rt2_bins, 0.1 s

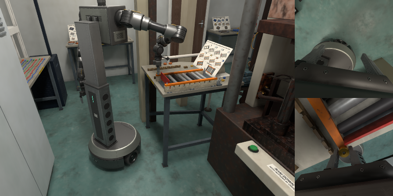R 310 -353 946, 0 0 -100, -76 -65 0, 29. L -20 385 562, 0 0 -100, 98 17 0, 110. Base. Camera -963 -1285 1549, 67 56 -48, 63 -77 -2

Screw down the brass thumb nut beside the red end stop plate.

0 128 128 128 128 128 82 202 128 128 128 128 128 128 0 128 128 128
